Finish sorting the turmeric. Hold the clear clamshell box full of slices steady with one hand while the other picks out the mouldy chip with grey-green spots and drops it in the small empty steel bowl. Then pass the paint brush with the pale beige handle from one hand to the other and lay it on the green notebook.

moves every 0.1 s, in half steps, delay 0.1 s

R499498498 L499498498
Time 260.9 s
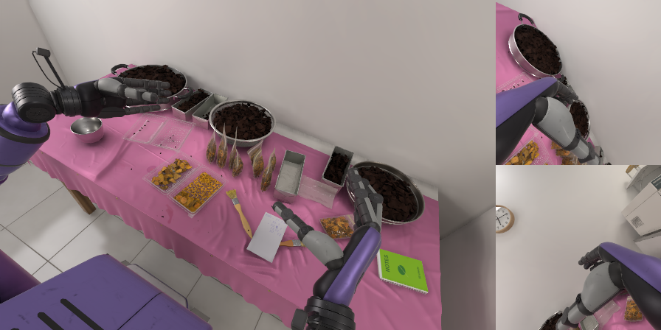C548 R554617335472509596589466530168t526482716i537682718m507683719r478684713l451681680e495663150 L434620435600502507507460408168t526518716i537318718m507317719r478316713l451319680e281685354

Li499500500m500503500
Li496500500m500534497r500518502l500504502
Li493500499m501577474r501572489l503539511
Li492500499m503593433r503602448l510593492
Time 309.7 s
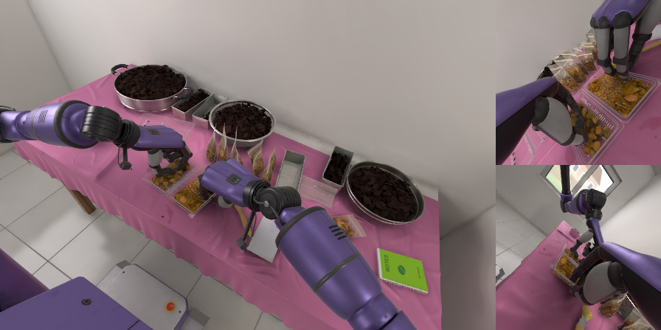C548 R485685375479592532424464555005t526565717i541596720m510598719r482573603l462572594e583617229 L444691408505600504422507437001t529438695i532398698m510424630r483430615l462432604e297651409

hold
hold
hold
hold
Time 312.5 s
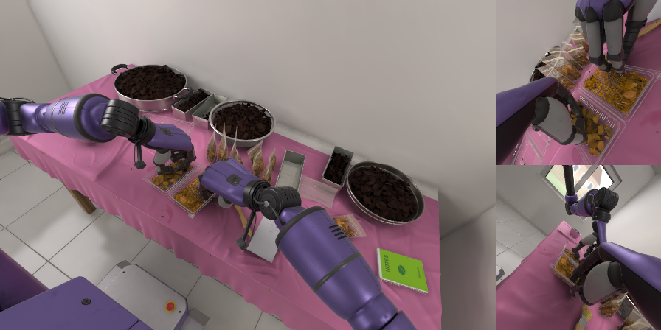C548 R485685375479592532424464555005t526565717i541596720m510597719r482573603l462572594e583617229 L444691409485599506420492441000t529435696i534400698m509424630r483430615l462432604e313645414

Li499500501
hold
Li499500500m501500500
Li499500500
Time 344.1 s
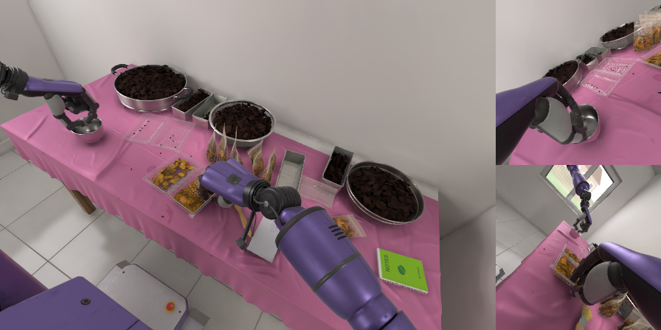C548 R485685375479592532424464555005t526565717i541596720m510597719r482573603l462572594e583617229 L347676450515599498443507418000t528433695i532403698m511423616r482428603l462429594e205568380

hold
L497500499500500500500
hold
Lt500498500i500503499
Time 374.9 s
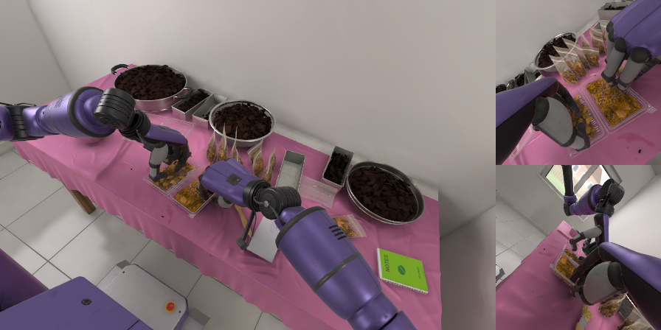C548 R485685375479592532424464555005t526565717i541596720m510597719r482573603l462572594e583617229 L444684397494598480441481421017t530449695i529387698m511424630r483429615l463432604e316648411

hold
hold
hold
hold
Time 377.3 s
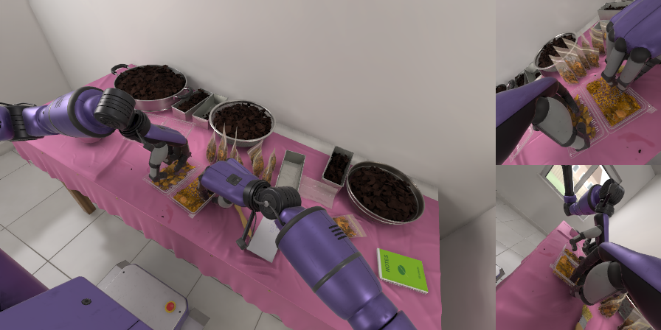C548 R485685375479592532424464555005t526565717i541596720m510597719r482573603l462572594e583617229 L444684397494598480441481421017t530449695i529387698m511424630r483429615l463432604e316648411

hold
hold
hold
hold
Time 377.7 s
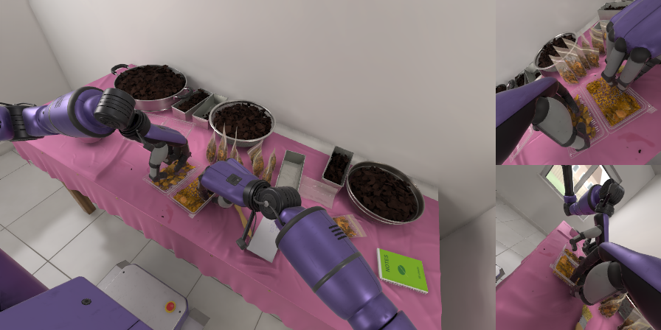C548 R485685375479592532424464555005t526565717i541596720m510597719r482573603l462572594e583617229 L444684397494598480441481421017t530449695i529387698m511424630r483429615l463432604e316648411

hold
hold
hold
hold
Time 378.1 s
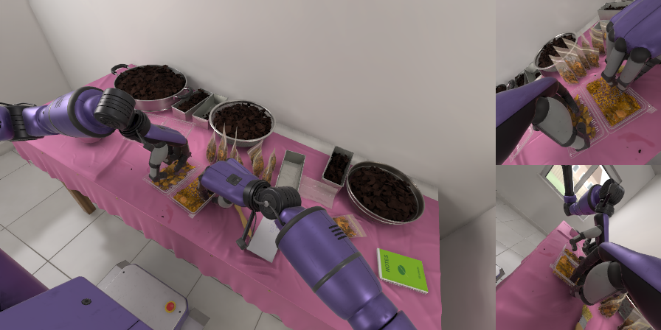C548 R485685375479592532424464555005t526565717i541596720m510597719r482573603l462572594e583617229 L444684397494598480441481421017t530449695i529387698m511424630r483429615l463432604e316648411

hold
hold
hold
hold
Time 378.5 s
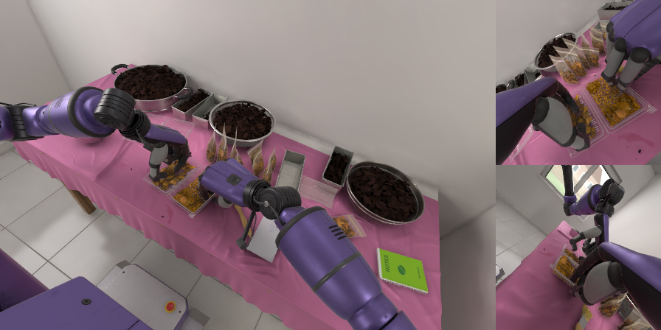C548 R485685375479592532424464555005t526565717i541596720m510597719r482573603l462572594e583617229 L444684397494598480441481421017t530449695i529387698m511424630r483429615l463432604e316648411

hold
hold
hold
hold
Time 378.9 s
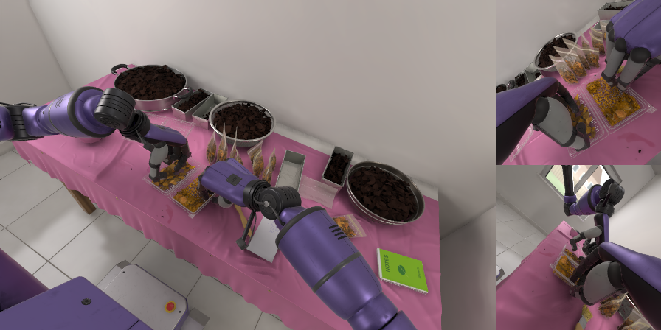C548 R485685375479592532424464555005t526565717i541596720m510597719r482573603l462572594e583617229 L444684397494598480441481421017t530449695i529387698m511424630r483429615l463432604e316648411

hold
hold
hold
hold
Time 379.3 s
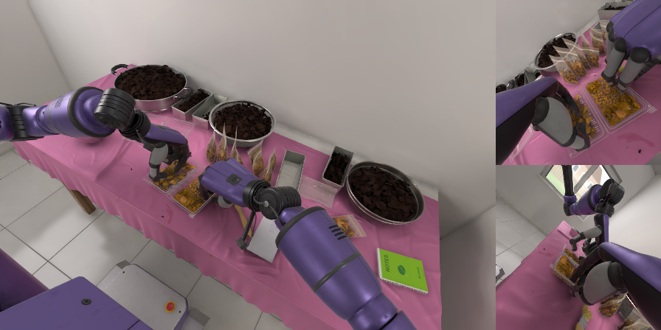C548 R485685375479592532424464555005t526565717i541596720m510597719r482573603l462572594e583617229 L444684397494598480441481421017t530449695i529387698m511424630r483429615l463432604e316648411

hold
hold
hold
hold
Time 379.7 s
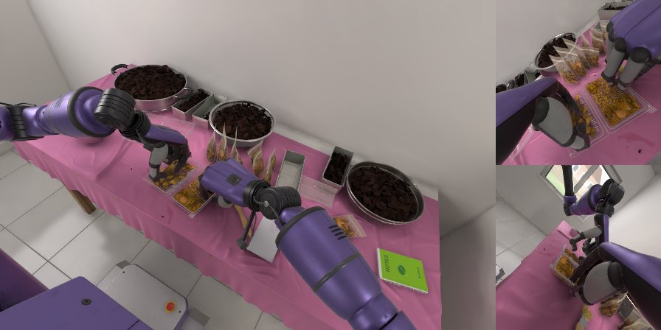C548 R485685375479592532424464555005t526565717i541596720m510597719r482573603l462572594e583617229 L444684397494598480441481421017t530449695i529387698m511424630r483429615l463432604e316648411

hold
hold
hold
hold
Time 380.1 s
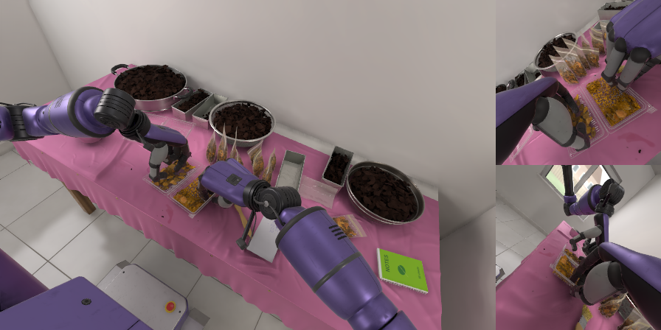C548 R485685375479592532424464555005t526565717i541596720m510597719r482573603l462572594e583617229 L444684397494598480441481421017t530449695i529387698m511424630r483429615l463432604e316648411

hold
hold
hold
hold
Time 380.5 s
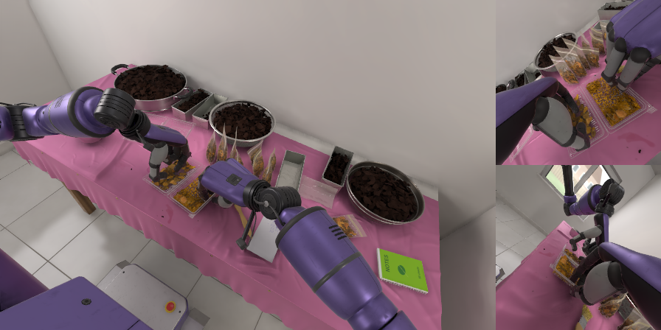C548 R485685375479592532424464555005t526565717i541596720m510597719r482573603l462572594e583617229 L444684397494598480441481421017t530449695i529387698m511424630r483429615l463432604e316648411

hold
hold
hold
hold
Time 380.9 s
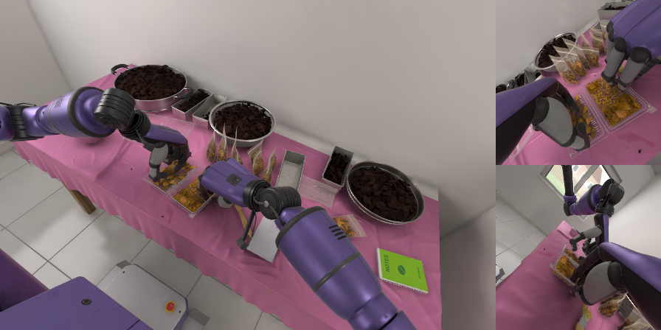C548 R485685375479592532424464555005t526565717i541596720m510597719r482573603l462572594e583617229 L444684397494598480441481421017t530449695i529387698m511424630r483429615l463432604e316648411

hold
hold
hold
hold
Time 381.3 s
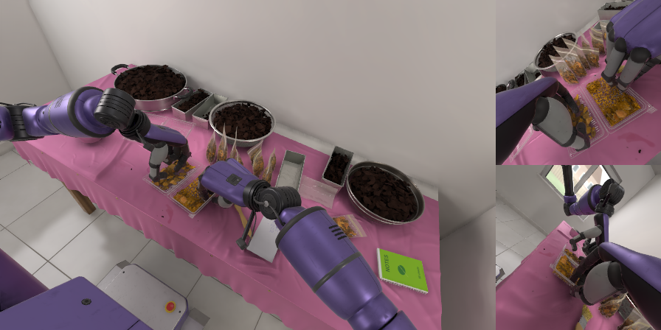C548 R485685375479592532424464555005t526565717i541596720m510597719r482573603l462572594e583617229 L444684397494598480441481421017t530449695i529387698m511424630r483429615l463432604e316648411

hold
hold
L499496498
Ri500498499 L499490498
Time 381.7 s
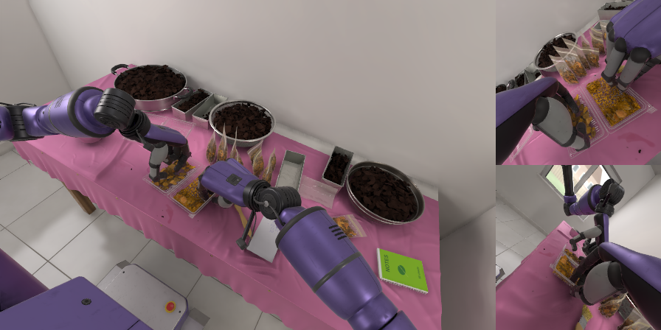C548 R485685375479592532424464555005t526565717i541596720m510597719r482573603l462572594e583617229 L443684397494598480441481421017t530449695i529387698m511424630r483429615l463432604e316648411

Rt500501500i500499500l501500500 L501482497
Rt500499500i500501500m500501500l500500501e499502520 L500480496
Rt500498500i500502500m500503500l500500501e504490522 L499486498
Rt500497500i500504500m500504500l501500500e507482525 L499494498
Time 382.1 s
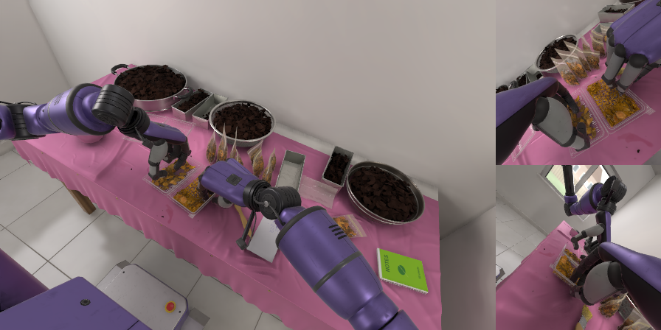C548 R485686375479592532424464555007t526564718i541597720m510598719r482573603l462571594e583617229 L444681397494598480441481421017t530449695i529387698m511424630r483429615l463432604e317648412

Rt500495500i500504500m500505500l501500500e508478527
Rt500488500i500513500m500511500r500498504l501498504e507476529
Rt500485500i500517500m500515500r501496506l501498507e507474529
Rr501496506l501498507e506478528
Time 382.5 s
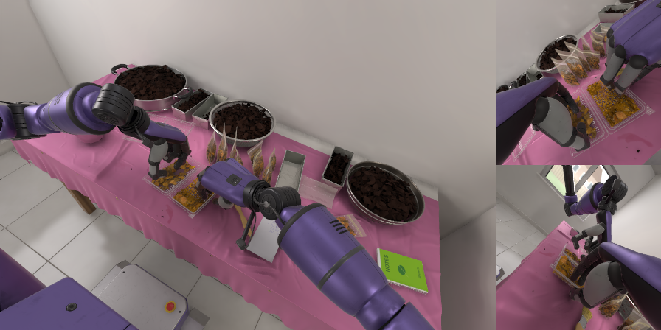C548 R485685375479592532424464555025t526556717i541607720m510608719r482572606l462570596e586610231 L444681397494598480441481421017t530449695i529387698m511424630r483429615l463432604e318647412

Rt501490500r500498505l501498504e504480528
Rt501491501r500500504l501500503e504480528
Rt501491501l501500502e504480528
Rr500501503l500500502e503482529
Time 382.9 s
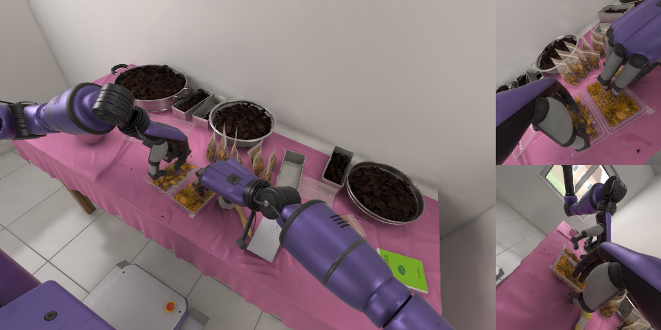C548 R485685375479592533424464555042t526549716i541617720m510616719r483569612l463568603e588602234 L444681397494598480441481421017t530449695i529387698m511424630r483429615l463432604e318647412

Rt501492502l500500501e503482529
Rr499501502e503482529
Re501484530
Rt501492502e501484530
